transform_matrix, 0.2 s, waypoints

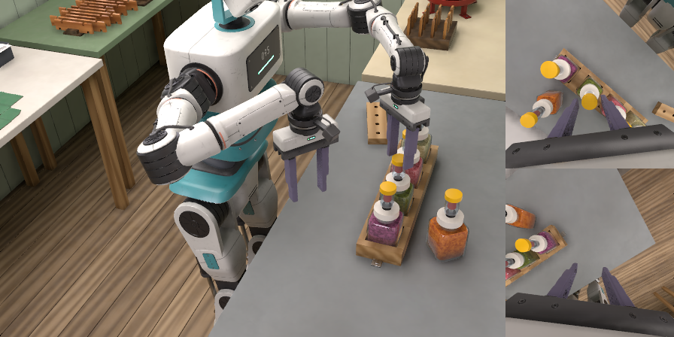R 368 -299 238, 0 0 -100, -66 -75 0, 60. L 516 -56 190, 0 0 -100, -76 66 0, 54. Base. Camera 744 -1269 1096, -37 71 -61, 91 41 -8
right matrix: 0.750 -0.662 0.002 0.368 -0.662 -0.750 0.002 -0.299 0.000 -0.003 -1.000 0.238; gripper: 0.060
left matrix: -0.656 -0.755 0.000 0.516 -0.755 0.656 -0.002 -0.056 0.002 -0.001 -1.000 0.190; gripper: 0.054
base: 0.000 0.000 0.000

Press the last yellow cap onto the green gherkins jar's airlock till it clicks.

right matrix: 0.749 -0.662 -0.005 0.368 -0.662 -0.749 -0.004 -0.300 -0.001 0.006 -1.000 0.238
left matrix: -0.657 -0.754 0.008 0.516 -0.754 0.657 -0.002 -0.056 -0.004 -0.008 -1.000 0.210
